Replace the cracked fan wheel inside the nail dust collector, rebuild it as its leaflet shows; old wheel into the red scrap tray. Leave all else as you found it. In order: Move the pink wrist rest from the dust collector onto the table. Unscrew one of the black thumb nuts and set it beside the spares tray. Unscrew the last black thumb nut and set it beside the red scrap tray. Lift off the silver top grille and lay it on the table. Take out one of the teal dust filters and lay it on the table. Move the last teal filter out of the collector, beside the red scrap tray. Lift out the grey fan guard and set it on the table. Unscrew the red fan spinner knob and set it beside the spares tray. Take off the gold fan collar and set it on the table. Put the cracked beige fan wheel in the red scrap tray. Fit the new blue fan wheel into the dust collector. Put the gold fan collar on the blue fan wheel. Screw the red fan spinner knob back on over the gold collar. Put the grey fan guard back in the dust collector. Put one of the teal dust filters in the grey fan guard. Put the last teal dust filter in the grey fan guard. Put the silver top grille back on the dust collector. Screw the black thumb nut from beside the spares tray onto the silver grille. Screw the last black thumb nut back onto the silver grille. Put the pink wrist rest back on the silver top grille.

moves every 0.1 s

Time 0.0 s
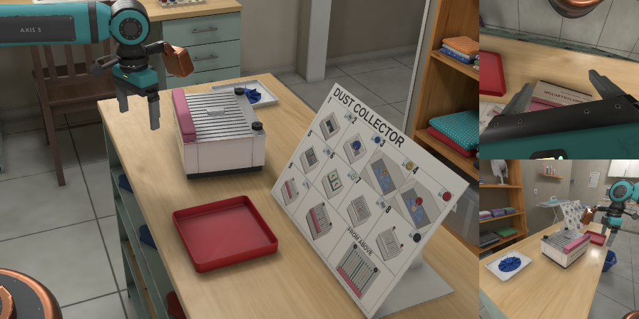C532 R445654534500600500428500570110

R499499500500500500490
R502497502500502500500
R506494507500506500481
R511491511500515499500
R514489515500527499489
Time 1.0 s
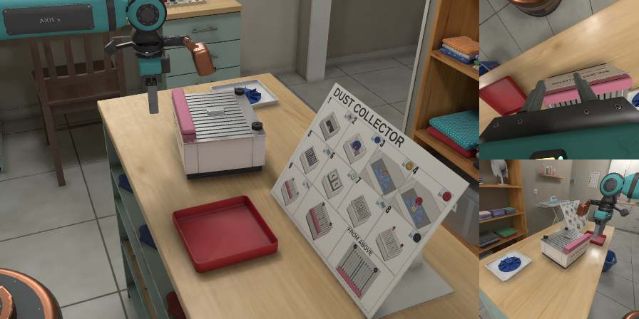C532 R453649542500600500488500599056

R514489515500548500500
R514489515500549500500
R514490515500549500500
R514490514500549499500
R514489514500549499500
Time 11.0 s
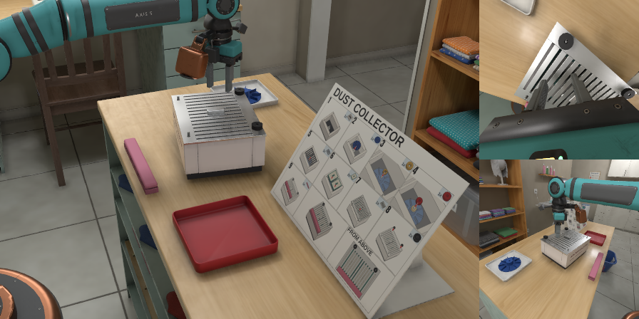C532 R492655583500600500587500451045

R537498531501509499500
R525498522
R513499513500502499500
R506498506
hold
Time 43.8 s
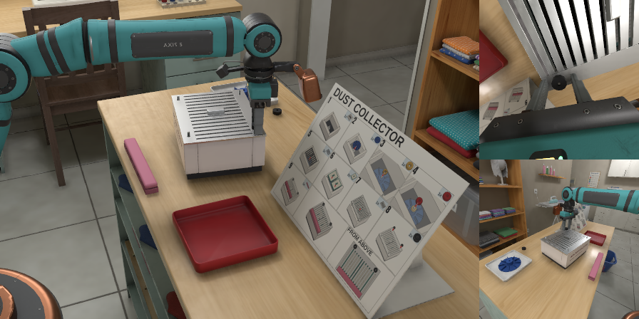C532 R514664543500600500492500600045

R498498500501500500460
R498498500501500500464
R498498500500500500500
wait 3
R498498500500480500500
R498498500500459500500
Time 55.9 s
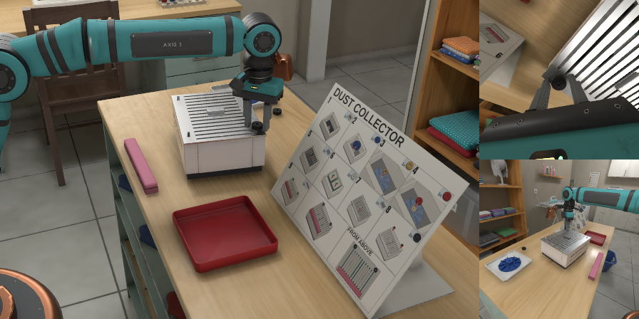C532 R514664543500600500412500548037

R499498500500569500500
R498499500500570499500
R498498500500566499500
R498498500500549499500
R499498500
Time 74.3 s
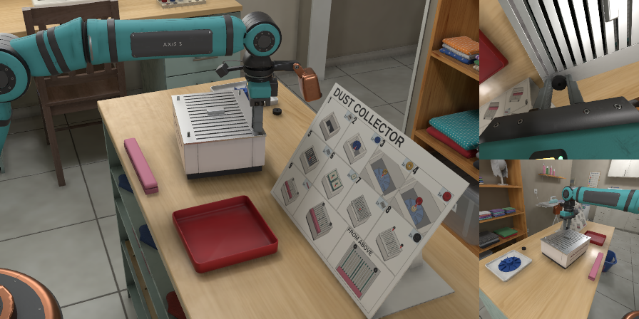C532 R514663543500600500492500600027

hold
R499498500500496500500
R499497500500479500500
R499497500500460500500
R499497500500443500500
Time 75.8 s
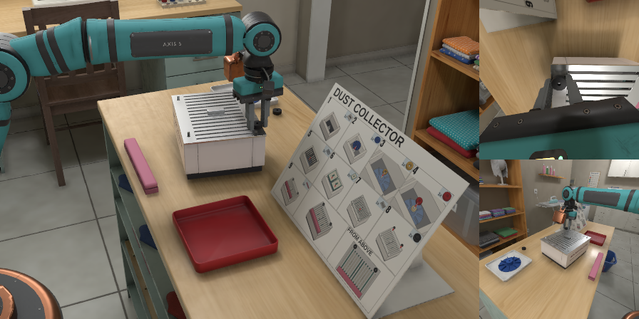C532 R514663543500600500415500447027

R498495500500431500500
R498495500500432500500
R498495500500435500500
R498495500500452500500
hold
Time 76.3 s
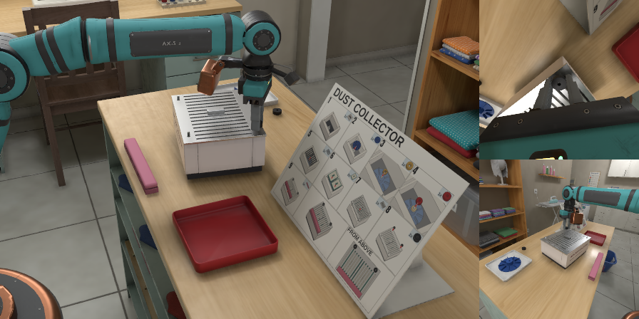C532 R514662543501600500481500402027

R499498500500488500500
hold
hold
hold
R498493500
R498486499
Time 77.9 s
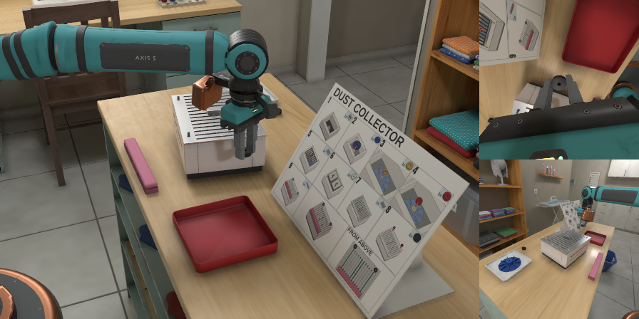C532 R506662505500600500431500428027

R482521424500549500500
R482521425500549500500
R482521425499549500500
R482521425499549500500
R482520425499548500500
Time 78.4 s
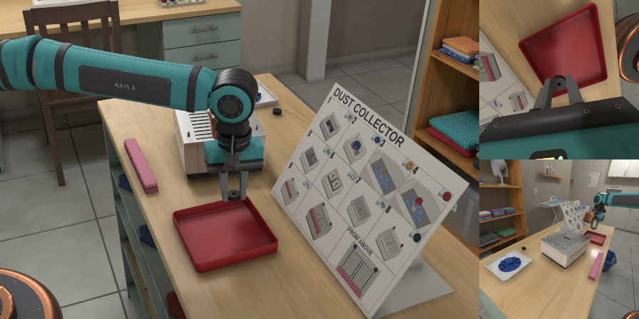C532 R500671476500600500401500486027

R482521424500548500500
R482522424500546500500
R483526425499542500500
R484529433499533500500
R486531444499523500500
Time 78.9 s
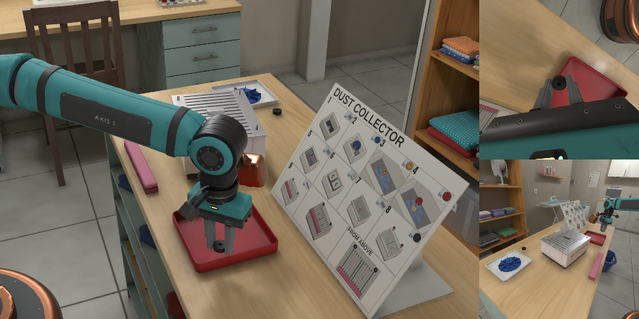C532 R494680448500600501410499544027

R490531461499513500500
R494528477
R497523490
R498518496
R498511499
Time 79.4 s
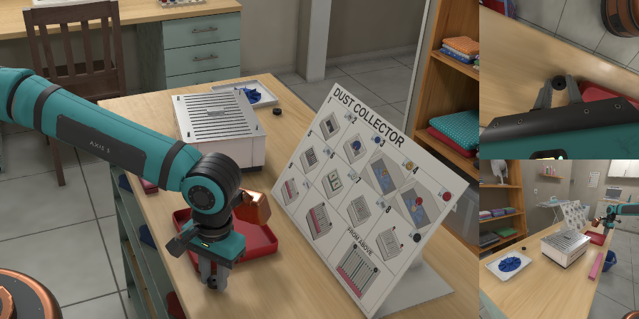C532 R492691438500600500416500554027

hold
hold
R499499500
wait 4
R499500500
hold
hold
R499500500500500500517
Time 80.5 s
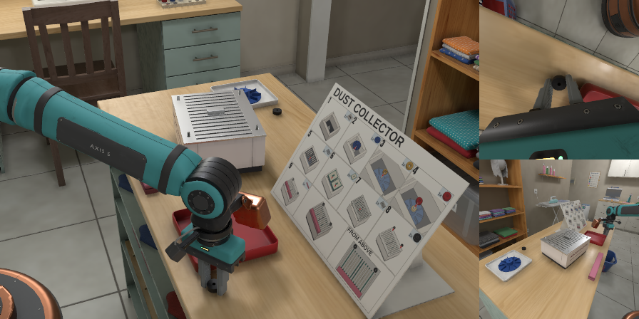C532 R492693437500600500415500553027

hold
hold
hold
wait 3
R499490500
R499481500
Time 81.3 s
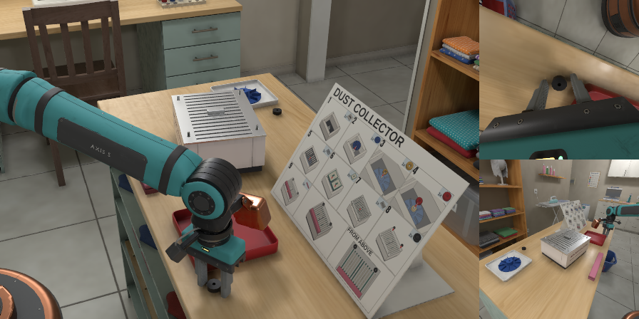C532 R492693437499600500415500553044

R499465504
R498454511500501500497
R498450531500503499500
R497453553500506500500
R497460574500510500500
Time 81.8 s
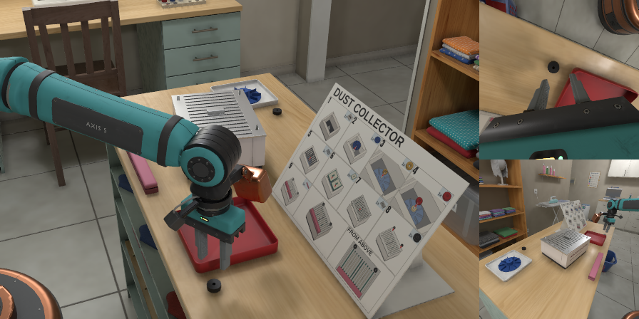C532 R492678444500600500417500556041

R497468585500514500496
R496473590501518500500
R496476592501519500500
R495477593501520500500
R496477593501520500500
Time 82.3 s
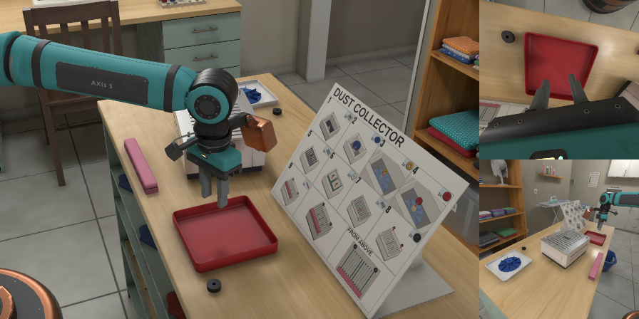C532 R491667478500600500431500572037

R496478593501520499500
R496478593501520499497
R496480594501521500500
R496482595501521500500
R496485595501521500500
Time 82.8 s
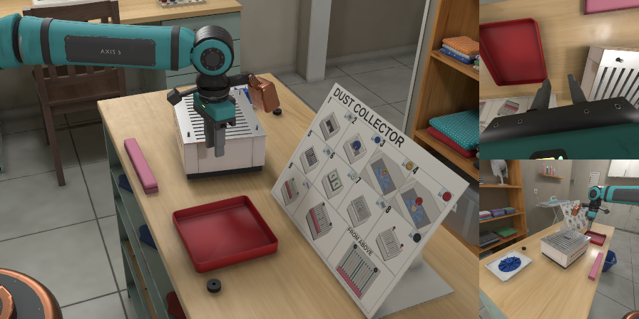C532 R490660513500600500453500588034

R496487595500520500500
R496489594500518500500
R496491591501515500500
R496494581501511500500
R497495568501508500500
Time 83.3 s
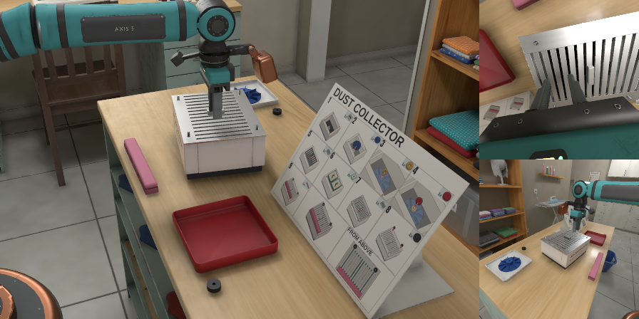C532 R488656548500600499474500597034

R497496551
R498496535
R498497520
hold
R499499503
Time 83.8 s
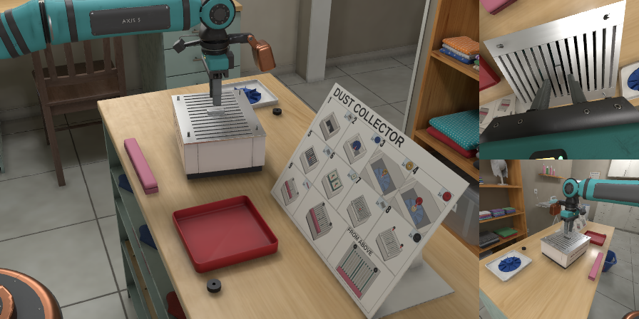C532 R488655562500600500478500598034

hold
hold
R499505500
R499511500
R499518501
R498521500
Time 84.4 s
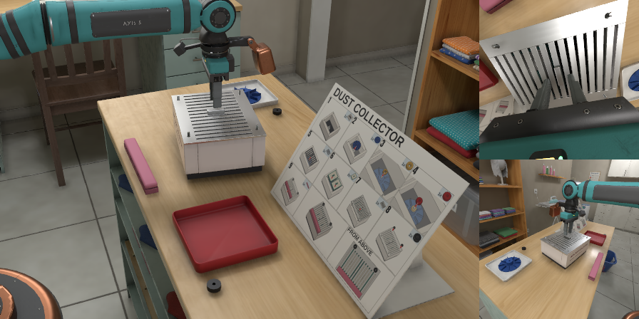C532 R488658563499600500478500598034

R498519500
R498515500
R499509500
hold
R499501500
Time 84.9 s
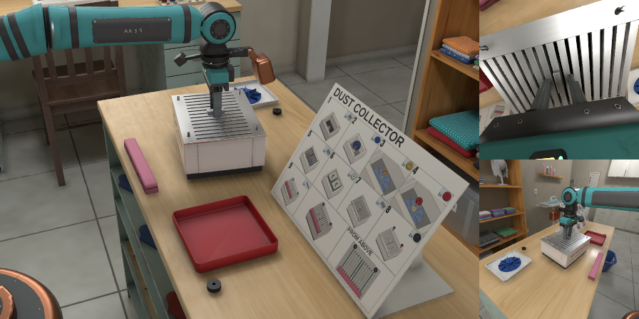C532 R488664563499600500478500598034

hold
R498499500500500499466
hold
hold
hold
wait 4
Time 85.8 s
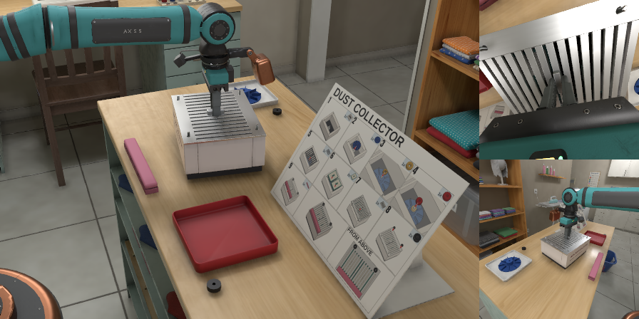C532 R488664563500600500478500598012

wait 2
R499492500
R499485500
R499476500
R503469500
R519465502
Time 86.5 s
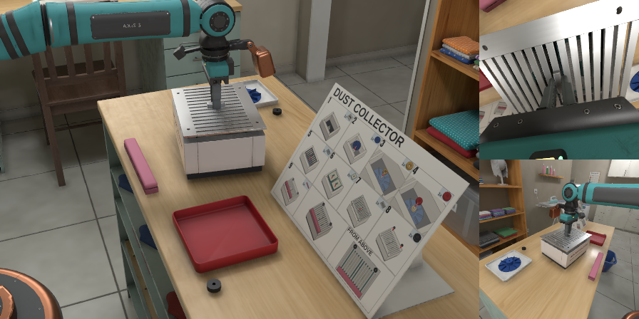C532 R488658563500600500478500598012

R540468505
R562477508
R577488510
R585496510
R587501510
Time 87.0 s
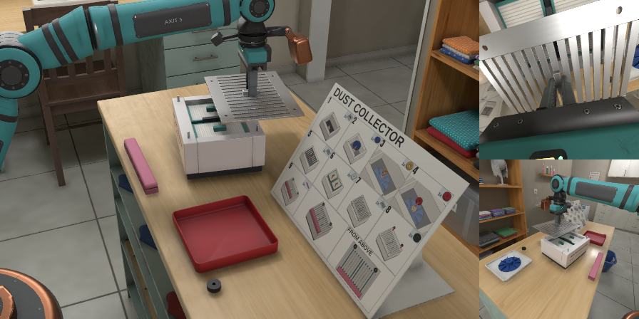C532 R514652566500600500478500598012

R583503510
R576506509
R559517507
R541531504
R524551503
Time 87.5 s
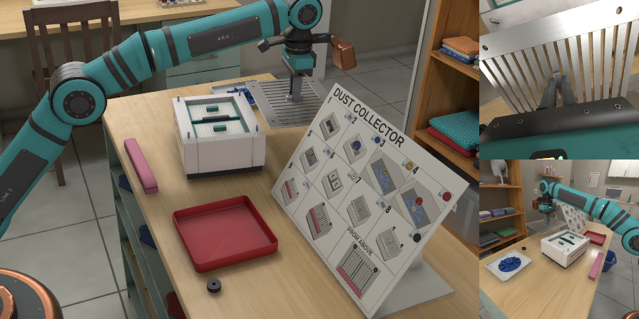C532 R540659569500600500478500598012

R514565502
R508571501
R505568501
R501555500
R499542500
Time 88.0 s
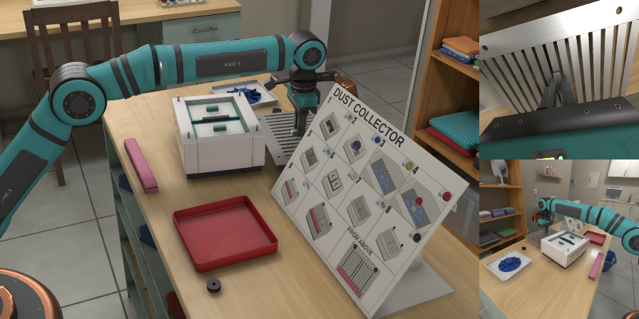C532 R543684570500600500478500598012

R498529500
R498519500
R499510500
R499503500
hold
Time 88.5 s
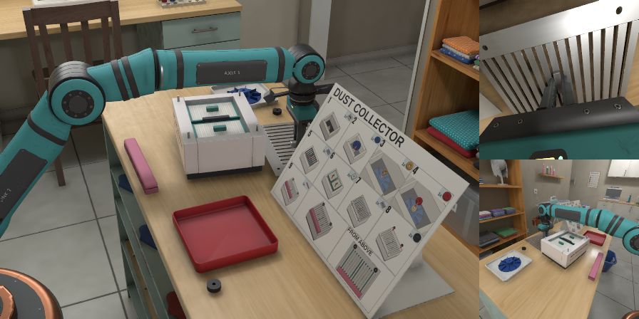C532 R543692570500600500478500598012

R498498500
hold
hold
R499498500500500500522
hold
R499499500
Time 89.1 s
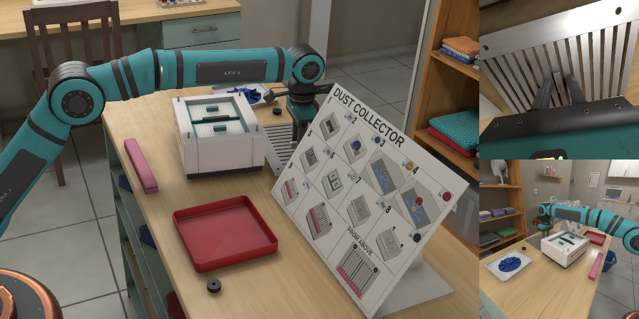C532 R543691570500600500478500598034

hold
hold
hold
R498490500
R497480500
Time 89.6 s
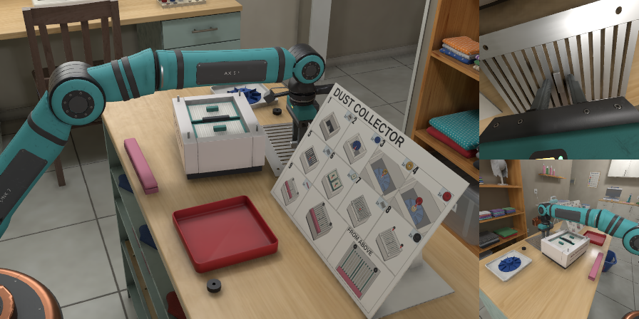C532 R543691570500600500478500598034

R490462501
R480447502
R463437504
R447435506
R438438507
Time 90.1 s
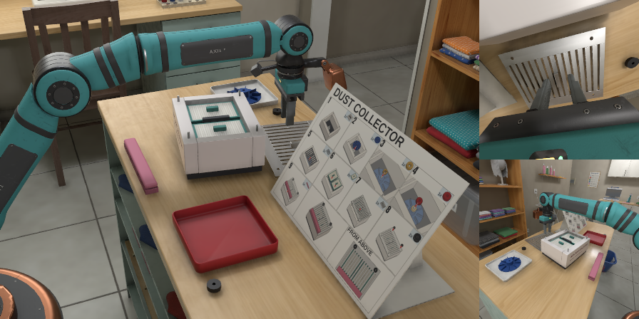C532 R532671571500600500478500598034

R435445507
R437458507
R437472507
R431484508
R425492508
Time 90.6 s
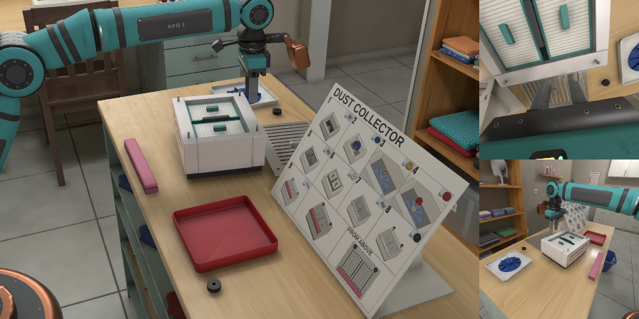C532 R508658573500600500478500598034

R425495508
R433497507
R449498505
R465499504
R480499502
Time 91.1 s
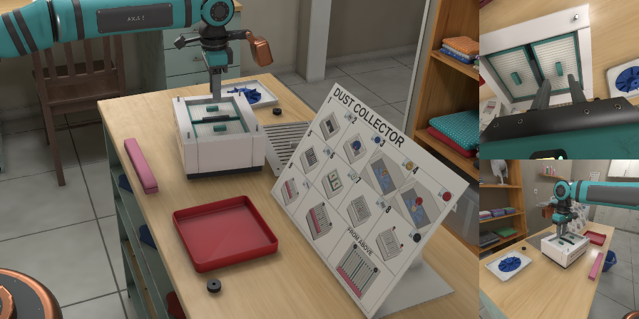C532 R486658576500600500478500598034

hold
hold
R497498500
hold
hold
R498506500
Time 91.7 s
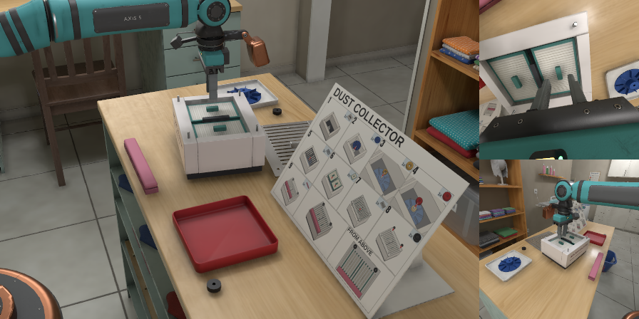C532 R485658576500600500478500598034

R498513500
R499522500
R499525500
R499523500
R498519500
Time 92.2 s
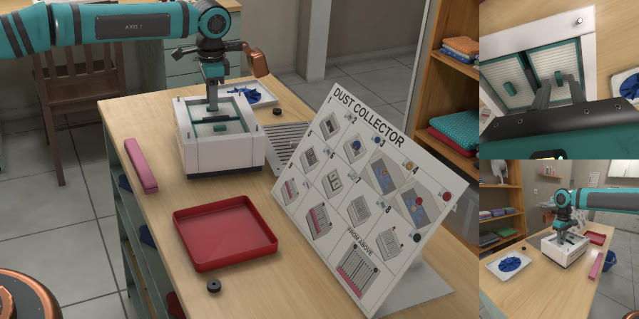C532 R485666576500600500478500598034

R498511500
hold
hold
hold
R499499500500500500466
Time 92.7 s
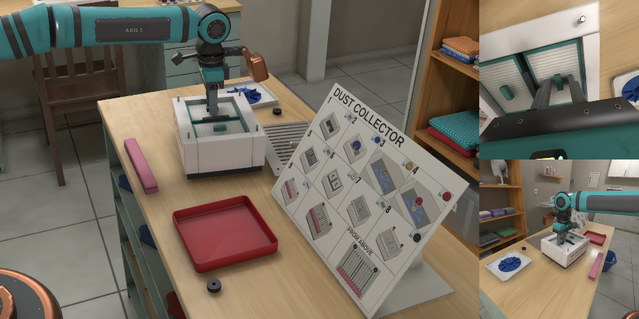C532 R485669576500600500478500598034

hold
hold
hold
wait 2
R499493500
R499487500
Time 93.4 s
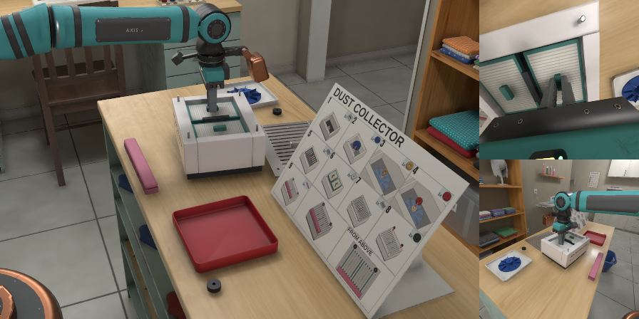C532 R485668576500600500478500598011

R499479500
R498474500
R498467500
R497462502
R493461513
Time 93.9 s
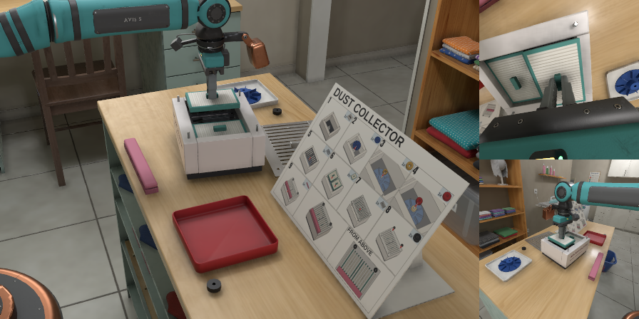C532 R485658576500600500478500598011

R487463528
R479475549
R473489565
R470501572
R470509570
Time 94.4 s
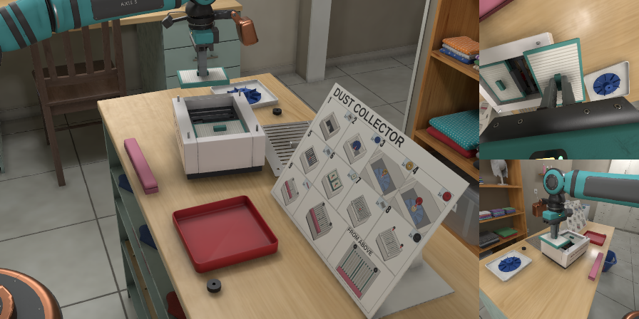C532 R477651596500600499478501598011

R475520558
R479533546
R483551538
R485564533
R487569528
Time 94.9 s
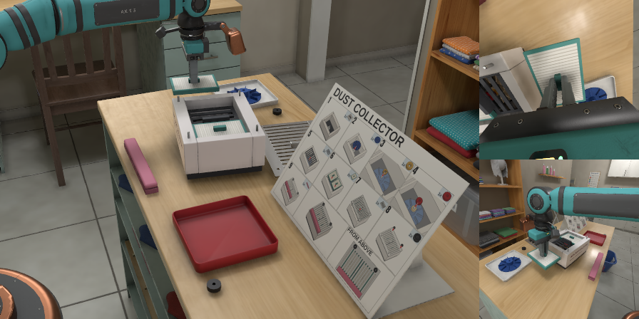C532 R469668613500600500478500598011

R490565522
R493554515
R495542508
R497530503
R498521501
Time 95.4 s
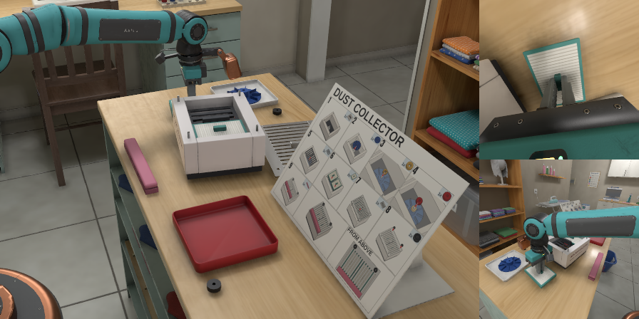C532 R467687618500600500478500598011

R499512500
hold
hold
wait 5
R500498499
hold
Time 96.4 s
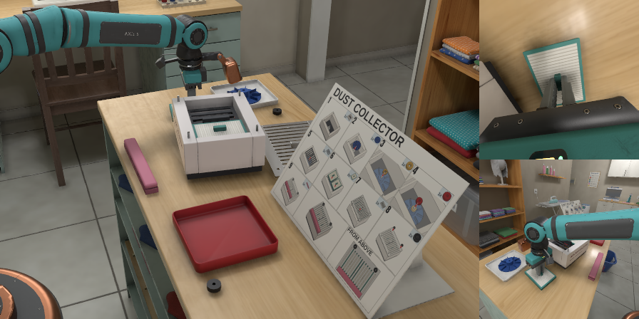C532 R467689618500600500478500598011

hold
R499499500500499500521
R499499500
hold
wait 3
R499491499
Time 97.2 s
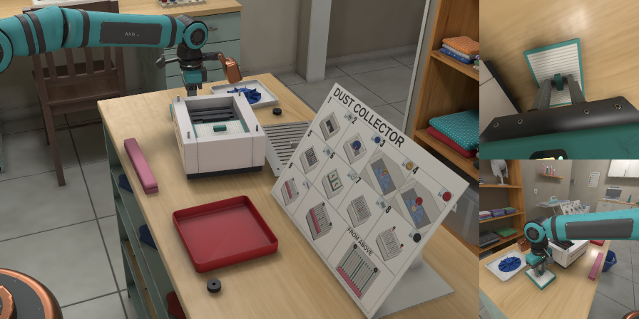C532 R467689618500600500477500597032

R499480498
R501461493
R504445485
R509434472
R512431460
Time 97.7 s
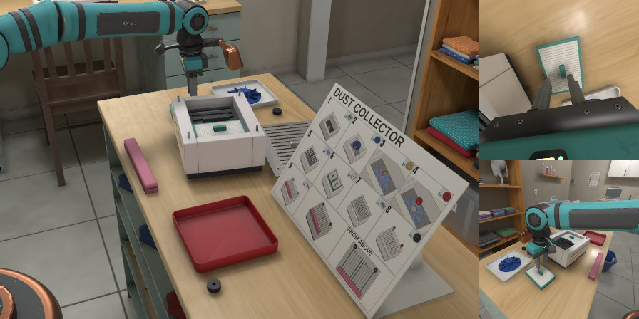C532 R469675615500600500477500597032

R514440454
R515452451
R518470443
R522484432500501500500
R525493421
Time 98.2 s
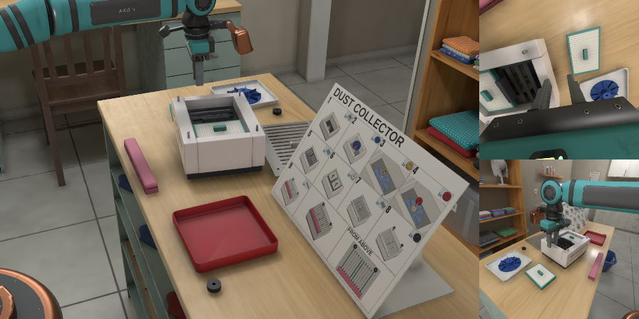C532 R476658595500600500477500597032

R527496414
R527498412
R527499414
R524499423
R520499435
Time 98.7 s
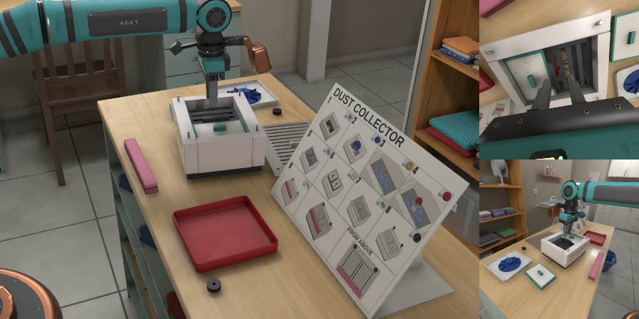C532 R487658563499600501478499598032

R514499452
R509499467
R505499481
hold
hold
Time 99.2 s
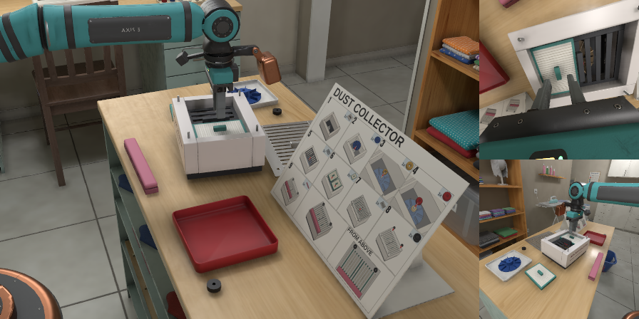C532 R491658550500600501478499598032

hold
hold
R499506500
R499514500
R499522500
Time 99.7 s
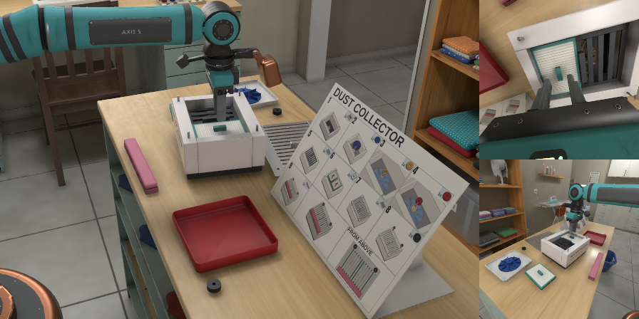C532 R491660549500600500478500598032

R498525500
R498523500
R498518500
R499512500
hold
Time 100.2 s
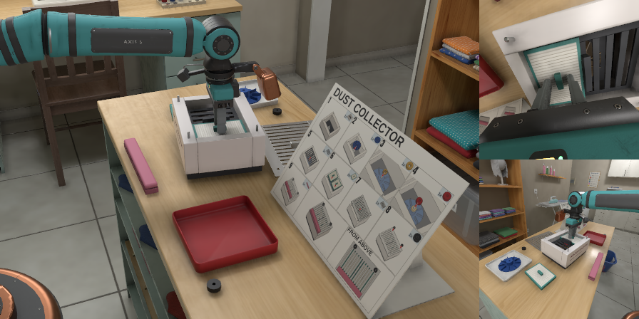C532 R491668549500600500478500598032

hold
hold
R498498500500500500468
hold
hold
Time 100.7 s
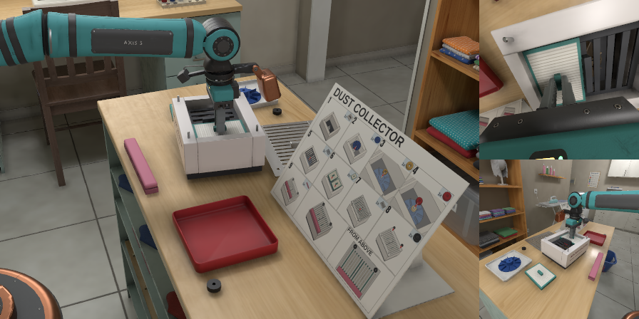C532 R491669549500600500478499598011

hold
R499499500
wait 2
R499492500
R499486500
R499479500
R498473499
R498466499
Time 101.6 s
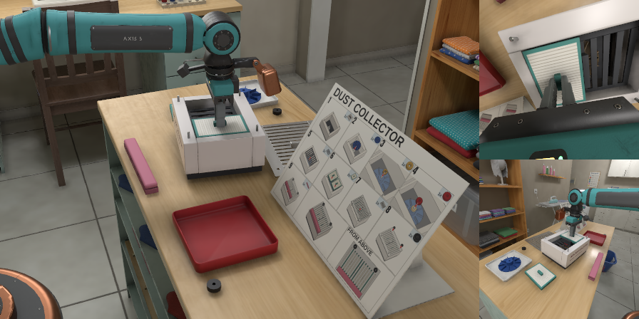C532 R491664549500600500478499598011

R499460497
R503461484
R508466467
R514481444500499500500
R518495427500498500500
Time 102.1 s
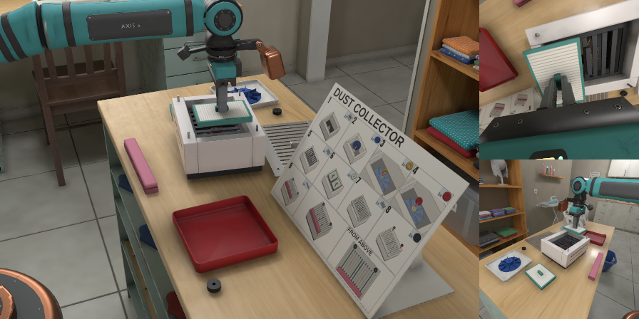C532 R493651542500600501478499597011

R521508416499496499500
R522515412499496499500
R522520411499495499500
R522522411499495500500
R522524411499495500500
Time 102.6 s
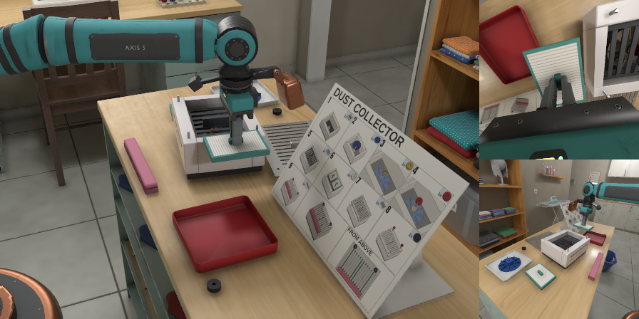C532 R502657509500600501472499596011

R522526412499495500500
R522526412499495499500
R522526412499495499500
R522526412499495500500
R522527412499495500500
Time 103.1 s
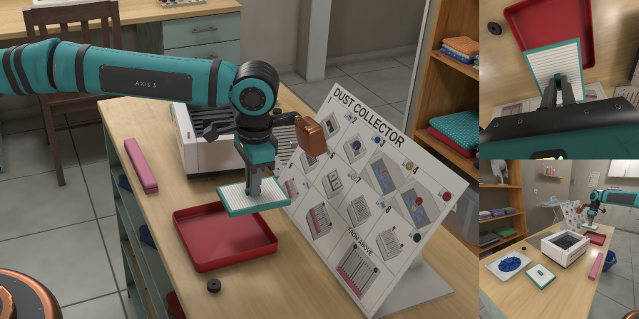C532 R512667476500600500466500594011

R521527415500496500500
R520526421500496500500
R516528435
R512530451
R507533470499499499500
